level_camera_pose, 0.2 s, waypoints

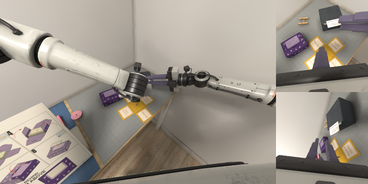R 68 367 423, -85 36 39, 32 93 -15, 26. L -17 393 333, -4 82 57, 100 0 7, 0. Base. Camera 1362, 0 75 67, 100 0 0
R517592356415536539532593485026 L496598333496582557600500507000 B500500500

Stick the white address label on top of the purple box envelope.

R516592356415536539533593485026 L495598333496582557600500507000 B492501472
